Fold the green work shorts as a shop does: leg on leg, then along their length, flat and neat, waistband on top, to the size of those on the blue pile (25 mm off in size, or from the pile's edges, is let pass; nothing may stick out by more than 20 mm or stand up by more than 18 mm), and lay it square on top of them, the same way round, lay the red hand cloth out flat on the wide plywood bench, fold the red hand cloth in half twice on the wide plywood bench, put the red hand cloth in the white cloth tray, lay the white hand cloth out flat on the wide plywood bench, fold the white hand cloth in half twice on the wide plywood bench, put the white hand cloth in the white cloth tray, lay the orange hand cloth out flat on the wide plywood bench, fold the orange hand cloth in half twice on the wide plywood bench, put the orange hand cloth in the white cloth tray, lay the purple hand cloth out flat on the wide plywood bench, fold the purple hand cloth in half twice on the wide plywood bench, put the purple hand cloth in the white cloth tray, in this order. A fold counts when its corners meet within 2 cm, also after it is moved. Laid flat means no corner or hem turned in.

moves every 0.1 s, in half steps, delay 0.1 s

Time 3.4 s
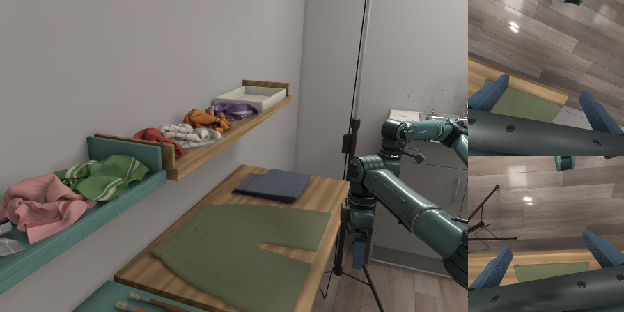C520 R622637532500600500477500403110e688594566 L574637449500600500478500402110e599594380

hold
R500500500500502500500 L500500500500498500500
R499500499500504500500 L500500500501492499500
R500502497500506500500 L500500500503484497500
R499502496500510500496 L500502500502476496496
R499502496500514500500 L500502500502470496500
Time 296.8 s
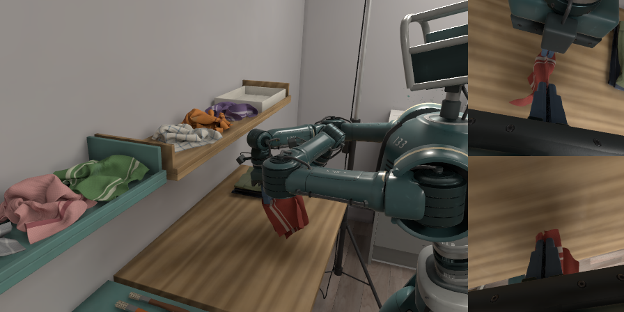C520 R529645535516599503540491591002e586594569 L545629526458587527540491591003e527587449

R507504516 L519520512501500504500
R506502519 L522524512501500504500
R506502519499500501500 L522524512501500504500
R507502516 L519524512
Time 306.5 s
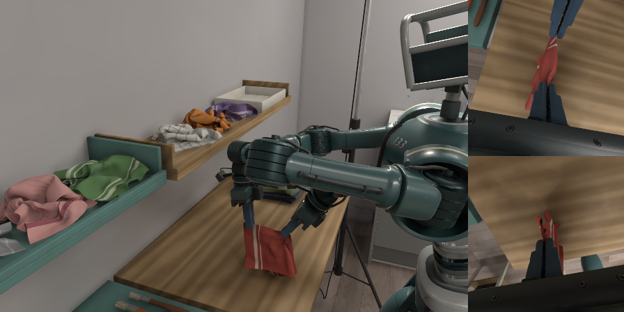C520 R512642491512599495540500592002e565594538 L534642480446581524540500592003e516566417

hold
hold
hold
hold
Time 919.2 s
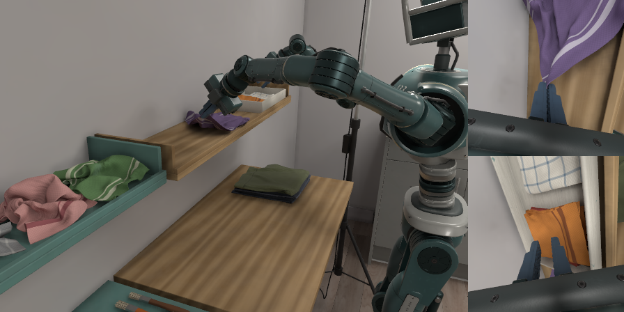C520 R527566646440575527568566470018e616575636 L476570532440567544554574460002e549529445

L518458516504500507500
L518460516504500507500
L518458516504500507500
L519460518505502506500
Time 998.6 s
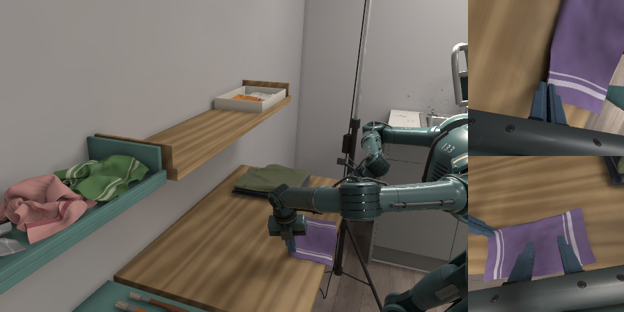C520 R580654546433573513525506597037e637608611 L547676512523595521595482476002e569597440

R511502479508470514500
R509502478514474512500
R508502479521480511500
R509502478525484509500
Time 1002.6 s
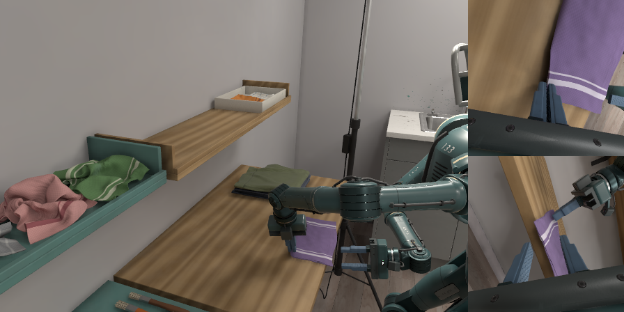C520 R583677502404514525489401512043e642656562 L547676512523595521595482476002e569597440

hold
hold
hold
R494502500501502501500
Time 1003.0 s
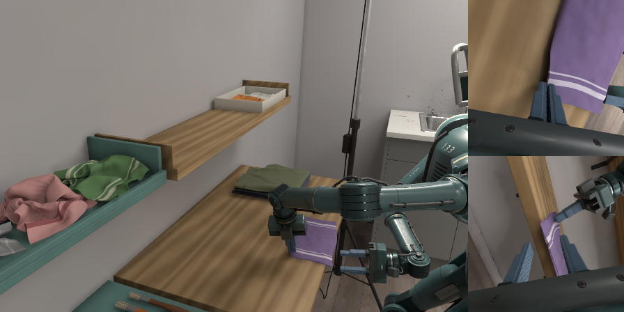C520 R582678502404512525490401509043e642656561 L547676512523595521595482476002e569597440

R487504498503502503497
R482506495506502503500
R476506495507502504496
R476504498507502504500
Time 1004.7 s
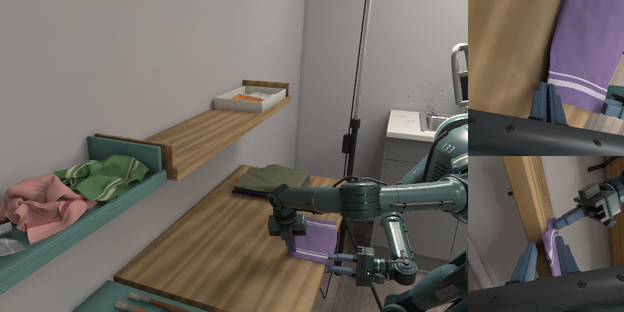C520 R573679502404506528495400503026e640654556 L547676512523595521595482476002e569597440

hold
hold
R500500500500500500485
hold
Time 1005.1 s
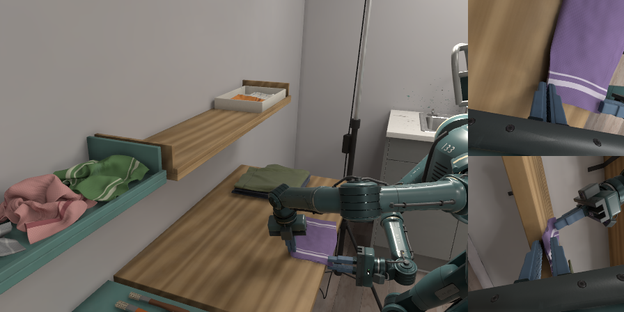C520 R573679502404506528495400503011e640654556 L547676512523595521595482476002e569597440

hold
R500502500
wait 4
R500498500497500500500 L500498500
R501492501493502501500 L500492500499496501500
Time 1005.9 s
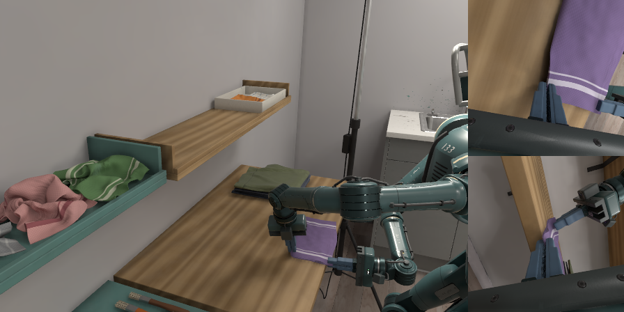C520 R573679502404505528495400502003e640654556 L547676512523595521595482476002e569597440

R503482506484502504500 L500486503497492503500
R503476509479502506500 L501482504497490503500
R501472510476502509500 L501478504498488504500
R503472509473502509500 L501478504497488503500
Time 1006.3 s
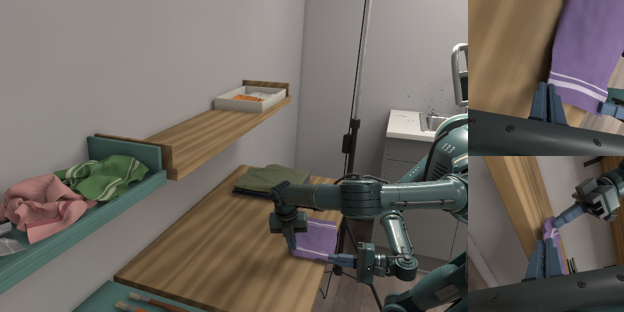C520 R573676503404506529498401513003e640654558 L547673513521596520597483481002e569595440

R504472510470502509500 L501476507496484504500
R504474513470502509500 L502476511494482505500
R504476513469504510500 L502476511493482504500
R505476514469504510500 L505476511494480503500
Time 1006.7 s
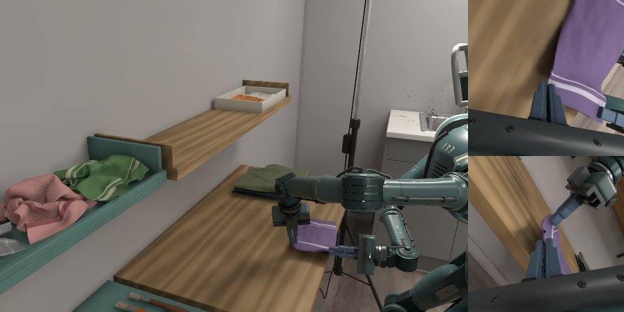C520 R574670505404506529504406535003e641654562 L547668514515597519599486493002e570591440

R505476514470502509500 L504476513496480504500
R505478514469502507500 L504478513494480505500
R504480516467504509500 L504480516493480504500
R507482516469504510500 L507482516491480503500
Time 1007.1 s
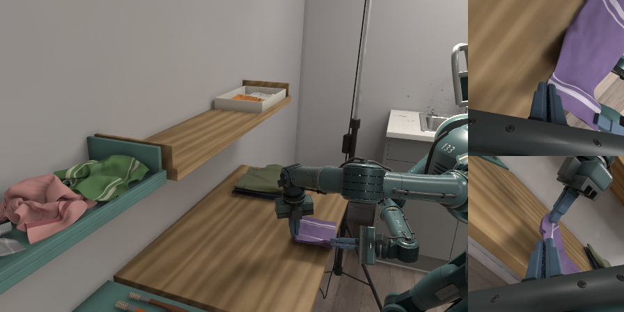C520 R575664508405507529511418556003e642656565 L548663517509598517599489509002e570586442

R507482516469504510500 L505482517491478503500
R506482519467504509500 L505482517491476503500e502474528
R506484519470504509500 L504484519491476503500
R506486519470504509500 L506484521491476503500
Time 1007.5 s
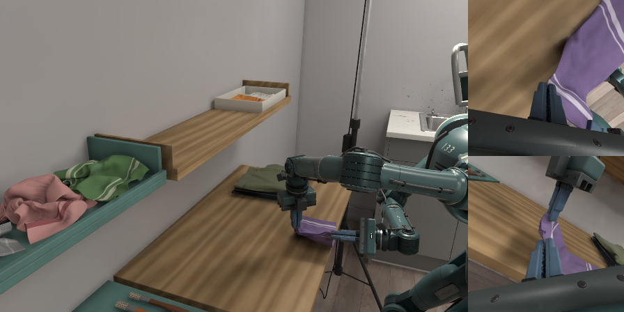C520 R576660512405508530518435574003e645657569 L550659521505599511596492526003e570581447

R506488519469504507500 L506486521491474503500
R508488520467504509500 L505486523491474503500
R508488520469504510500 L505488523491476503500
R508490520470504509500 L506490521491476503500
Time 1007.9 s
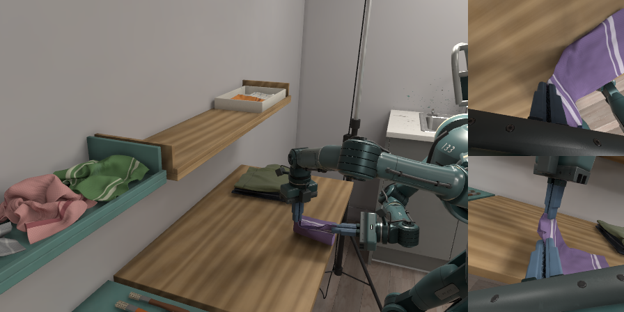C520 R578657516405509530524457587003e648659572 L551656525502600505590496544003e571577454

R508492520470504509500 L508494520496476501500
R508492520467504509500 L508494523499476501500
R506492521467504509500 L506494524500476500500
R508492523470504509500 L508494523500476500500
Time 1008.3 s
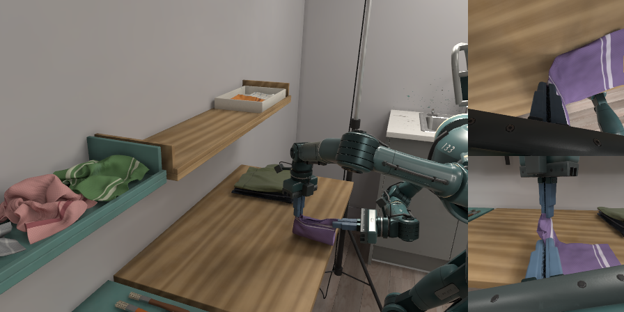C520 R579655521405510531529480594003e652661575 L553654530500600501580500560002e572575461

R506494521469504510500 L508496523500476500500
R506494521469504510500 L506496521500476500500
R508496523470504509500 L505498523499476499500
R509498522469506507500 L508498523497476500500
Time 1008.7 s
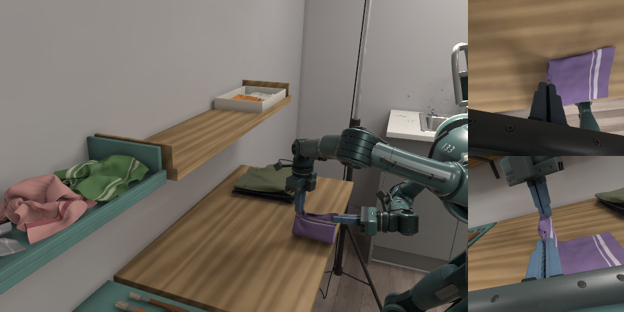C520 R581654526406510531532506595003e657663578 L554653535500600501567500574002e572575466

R506498521467506509500e517504512 L508498523500476500500
R506500521469504510500 L506500521500476500500
R506504521470504509500 L505504523500474500500
R508508523470506509500 L506508524500474500500
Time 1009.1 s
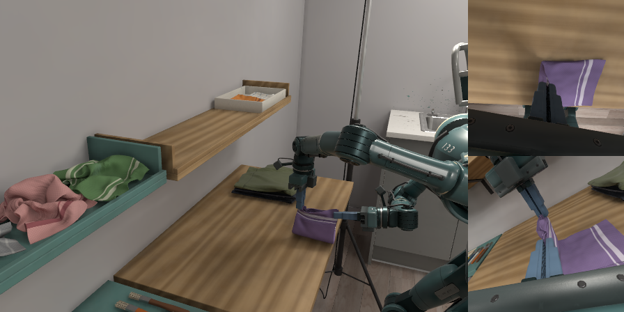C520 R582653531406512532534530589003e661664581 L556653540500600500552500585002e574575471

R508510523470506509500 L508508523500474500500
R508510523469506510500 L508510523500474500500
R508512523467506509500 L508512523500474500500
R508514523470504509500 L509512524500474500500
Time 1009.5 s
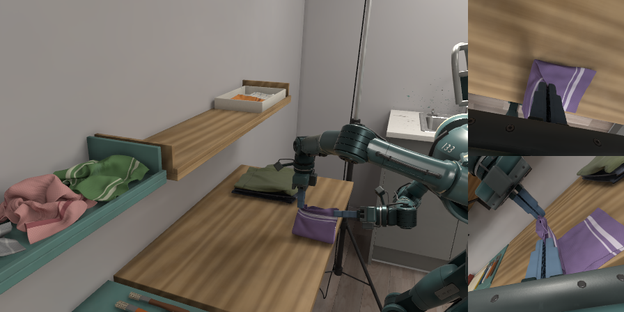C520 R584655536406513533534553578003e667666583 L557655546500600500534500594002e575576477

R508516526470504509500 L508512526501474501500e510500529
R509516527469506510500 L508514526501474501500
R509520527469506510500 L506516524500474500500
R509522527470506509500 L508518526500474500500
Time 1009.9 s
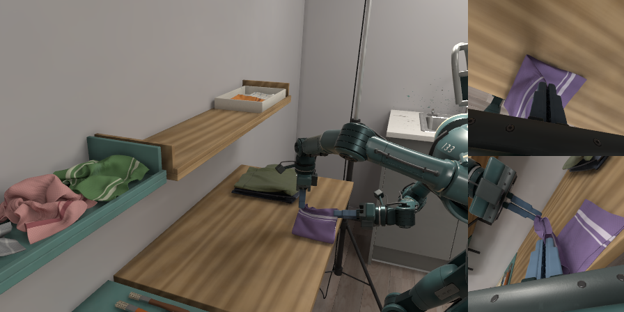C520 R586658541407514533532572561003e674667586 L559657551499600500514500599002e577577483

R509524530470506509500 L509520527500474500500
R509526530470506509500e528498521 L508522526500476500500
R509526530471506508500 L508524526500478500500
R509526530474506508500 L508524526500480500500
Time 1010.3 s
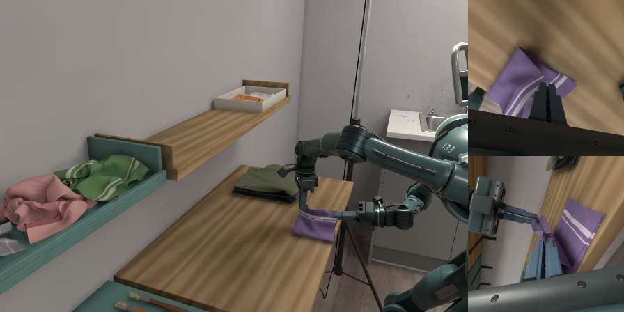C520 R588664548407515534529586541003e681667590 L561662557500600500494500600002e579580489

R509528530477506508500 L508524526500480500500
R509526530479504506500 L508526523501482501500
R509524527480504505500 L508524523501484501500
R508520523483504505500 L506520519500486500500
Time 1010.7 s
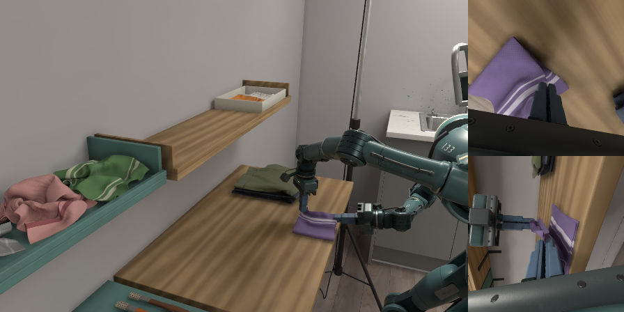C520 R590670554407516534525594523003e687666594 L562668562499600500479500598002e581585495

R506516519487504504500 L505516514501490499500e502524511
R505512517490502501500 L502514511500494500500e501526507
R502508511493502501500 L500510508500496500500
R503504506
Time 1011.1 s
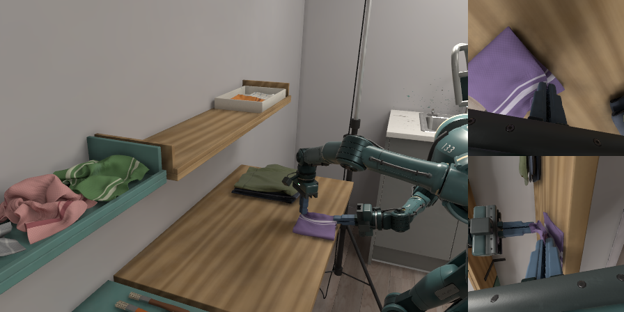C520 R591673559408518535523596513003e691665596 L563671566500600500471500596002e583590498

R501502501499500501500 L501500501500498500500
hold
hold
hold
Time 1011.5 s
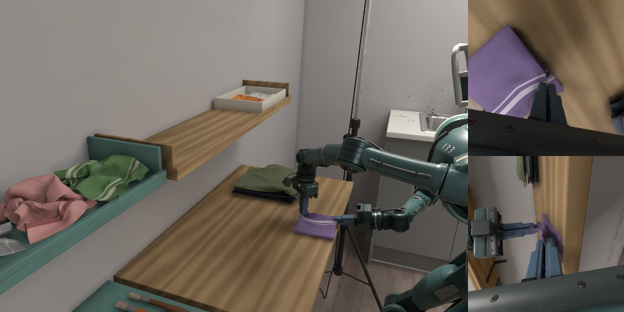C520 R591674560408517535522597511003e692664597 L564672566500600500470500595002e583591499

R500502500 L499504501
R497504500 L498506504
R497506500 L500510506
R496508501 L500514506
R497508500 L500512506
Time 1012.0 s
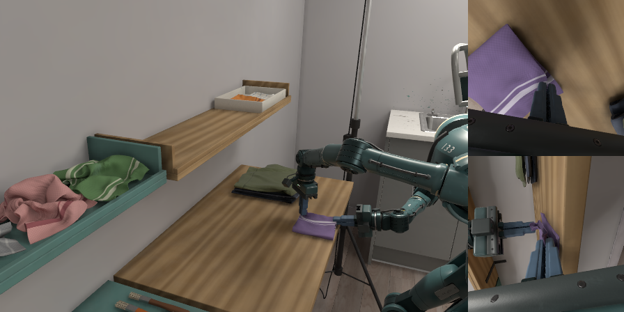C520 R591675560408517535522597511003e692665596 L564673567500600500470500595002e584592500

R497506500 L498508504500500500507
R500506500499500499500
hold
hold
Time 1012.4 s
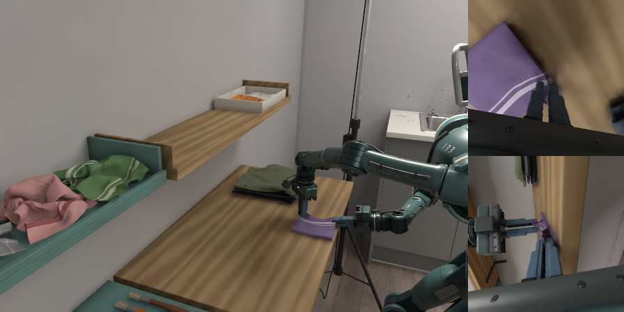C520 R591675560408517535522597511003e691665596 L563675568500600500470500595009e584594501

L500500500500500500507
L499498501
L499498501500500500507
L501496501
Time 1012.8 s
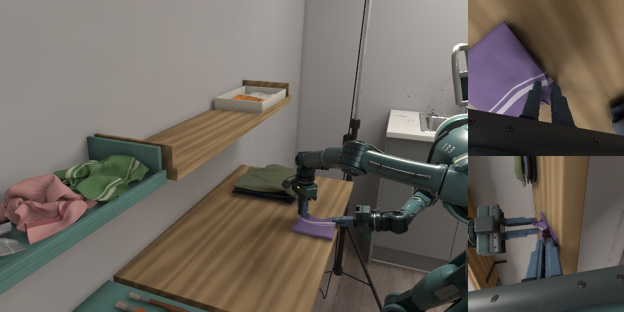C520 R591675560408517535522597511003e691665596 L563675568500600500470500595016e584594501

L500494500500500500507
L499480499
L499466499500500500507
L499464499
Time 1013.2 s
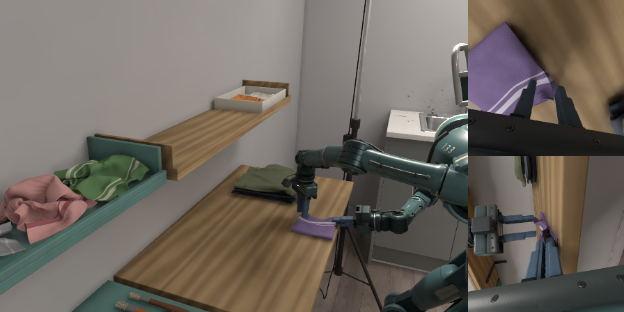C520 R591675560408517535522597511003e691665596 L563673568500600500470500595030e584592501

L499472499500496500506
L499484496500484500500
L500494492500472500505
L502498484500468500500
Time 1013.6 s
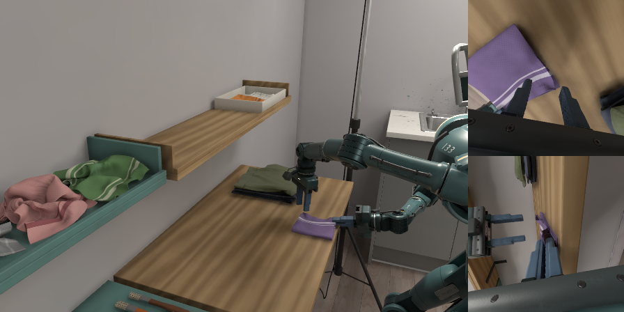C520 R591675560408517535522597511003e691665596 L563666567499600500465500594044e584588499

L503498480501468499505
L504498475501468499500
L505498470499468499506
L507498466499468499500
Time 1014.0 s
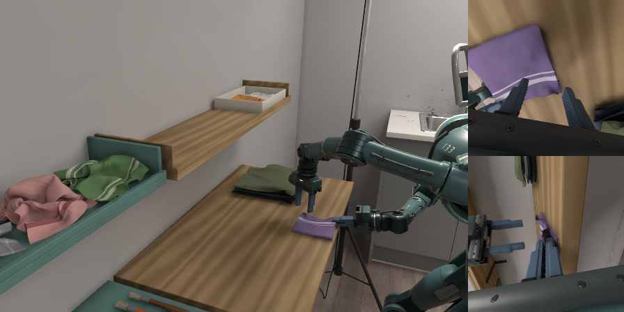C520 R591675560408517535522597511003e691665596 L564666563500600501443499582054e581584495

L507498463500468500505
L508500462500470500500
L508500462500472500500
L505500470499478499500
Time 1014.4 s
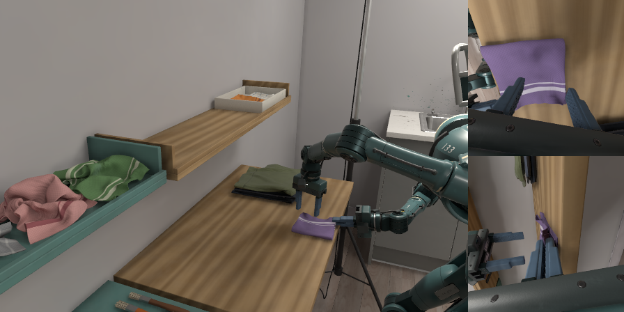C520 R591675560408517535522597511003e691665596 L566665555500600501425499566065e579579488

L503500480499488499500
L502500490500494500500
hold
hold
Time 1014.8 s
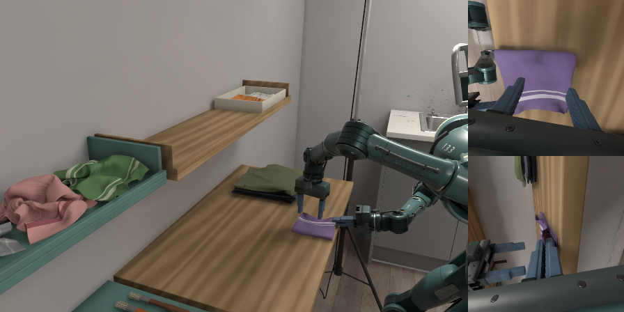C520 R591675560408517535522597511003e691665596 L567665550500600500418500557065e578576485

L499502501
hold
L500502497500500500504
L505504490500496500500
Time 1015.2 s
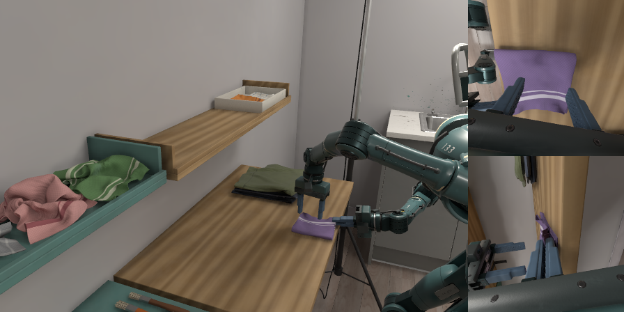C520 R591675560408517535522597511003e691665596 L567665550500600500418500557065e578576485

L509508480499490499508
L512514469499484499500
L511518468500480500504
L505520473500482500500
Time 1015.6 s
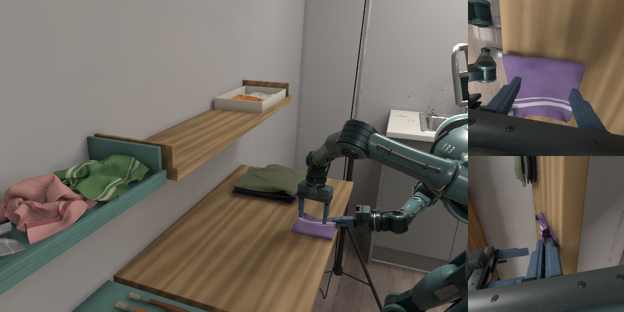C520 R591675560408517535522597511003e691665596 L569668545500600500413500549079e577574482

L501520477499488499500
L499522482
L496522487500498500500
L496520490
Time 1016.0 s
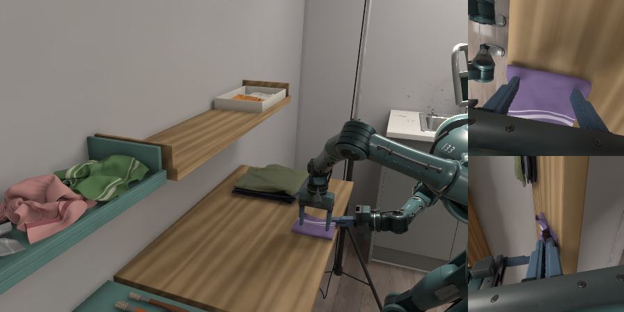C520 R591675560408517535522597511003e691665596 L569672541500600500409501542079e576574480

L496518493
L499514496
L499512499
L500510500
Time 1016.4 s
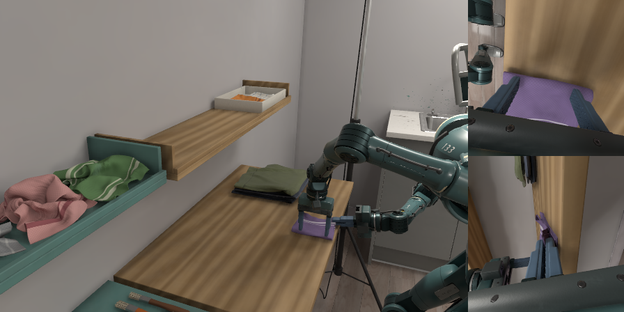C520 R591675560408517535522597511003e691665596 L569676539500600500409500541079e576576480

L500508500
hold
L499502501
hold
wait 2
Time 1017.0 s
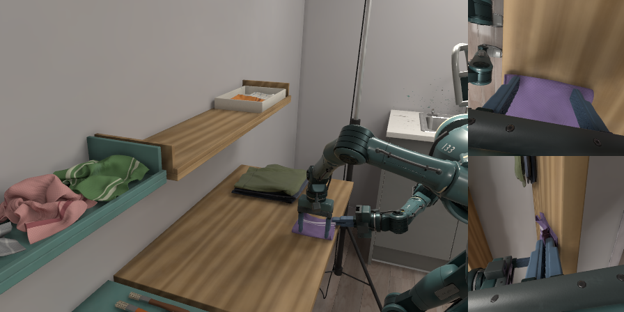C520 R591675560408517535522597511003e691665596 L569677539500600500409500542079e576577480

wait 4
L499502501
L499504501
hold
hold
L500498500
L500492500
L500486500
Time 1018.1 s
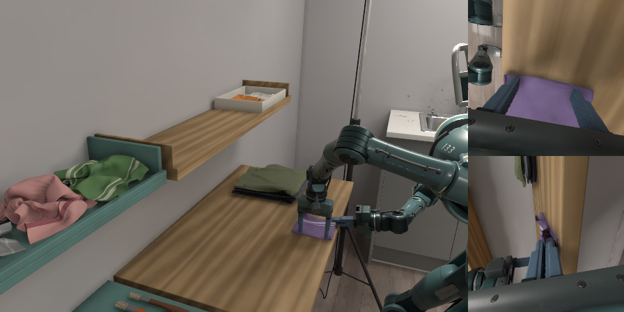C520 R591675560408517535522597511003e691665596 L569677539500600500409501542079e576577480

L499480501501500501495
L500476508
L499476520500500500493
L502478540
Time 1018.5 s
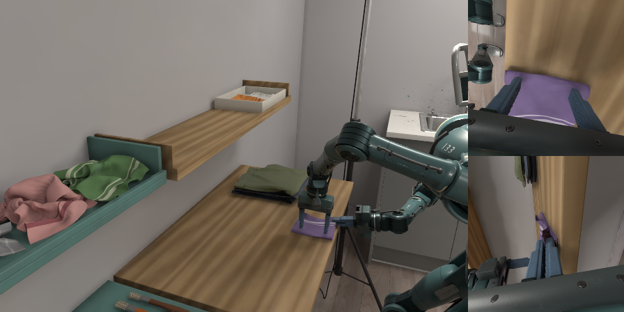C520 R591675560408517535522597511003e691665596 L569673540500600500409500542074e576575479

L504482557500500500493
L505486564
L505492561500500500493
L508502555
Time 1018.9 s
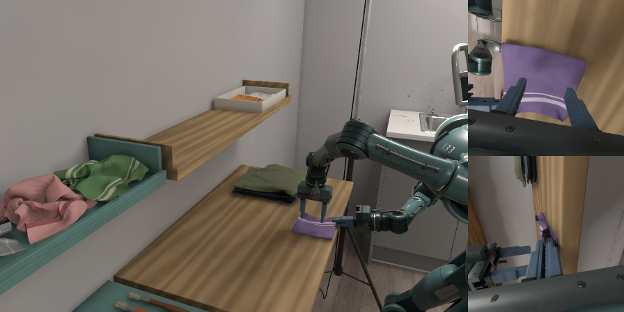C520 R591675560408517535522597511003e691665596 L569669551500600500409500542060e579576487

L510508551500500500494
L508514544
L506516533
L502516520
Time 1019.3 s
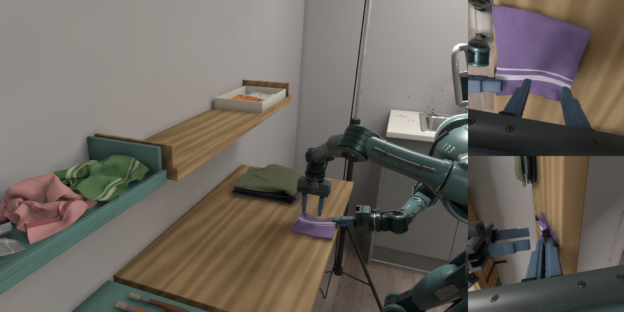C520 R591675560408517535522597511003e691665596 L571670563500600500409500542046e583582496

L498516510
L497516506e499518501
L498516504e494524497
L500516503e497518500
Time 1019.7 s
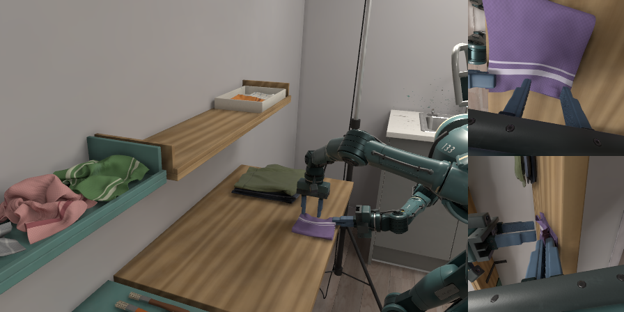C520 R591675560408517535522597511003e691665596 L571673566500600500409500542046e584586499

L499516501e501510504
L499514501
L500510500
hold
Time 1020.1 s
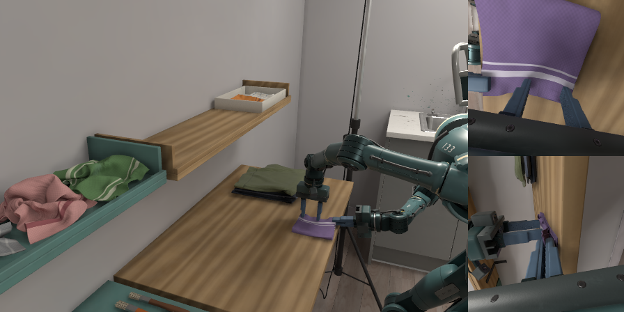C520 R591675560408517535522597511003e692664596 L571677566500600500409500542046e584590500

hold
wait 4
R500504500
R500504500500500497510 L499502501
R500502500500500497504
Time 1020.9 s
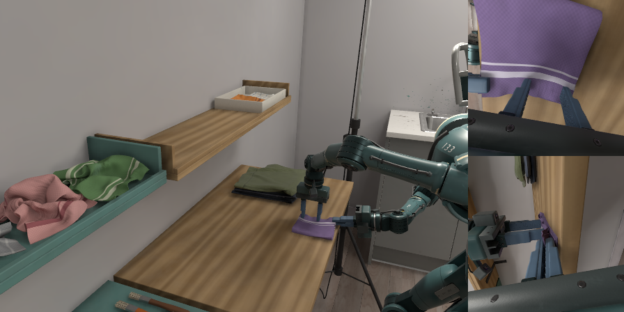C520 R591675560408517535522597511004e692664596 L571677566500600500409500542046e584590500

R500504500
R501504501 L500502500
R500498500500500500506
R500498500 L500502500
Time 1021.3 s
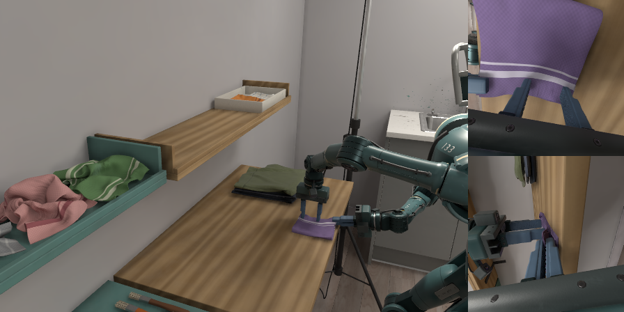C520 R591675560408518535523597511004e691664596 L571677566500600500409500542046e584590500

hold
hold
R501502501500500500503
hold
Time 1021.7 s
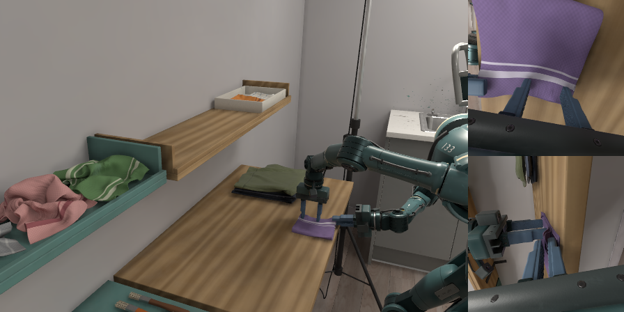C520 R590674560408517535522597511011e691664596 L571678566500600500409500542046e584590500

R504504504
R507504510
R512502516
R515502519
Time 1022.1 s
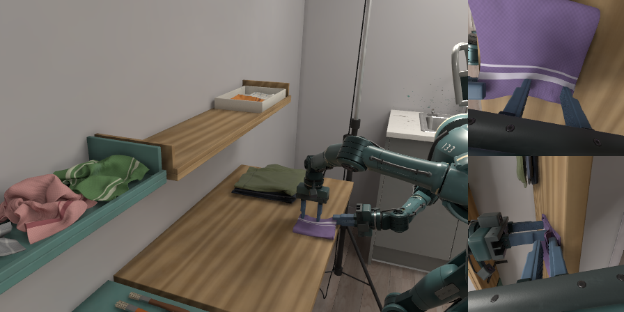C520 R591674561408517535522597511011e692664597 L571678566500600500409500542046e584590500

R513504520500500497503
R515502522500500497503
R518504522500500500505e515484525 L500498500
R521504519500500500500 L500494500
